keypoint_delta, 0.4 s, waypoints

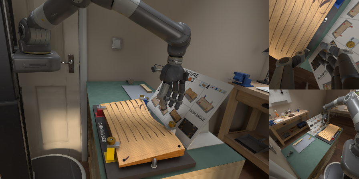R 169 267 642, 1 100 0, 67 0 74, 35, tips 0 -30 175, 30 28 178, 0 28 178, -30 27 178. Base. Camera 407, 3 32 95, 100 -9 0

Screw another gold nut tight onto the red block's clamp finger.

R471500641516499496483500506t500500500i500500500m500500500r500500500 B500500500
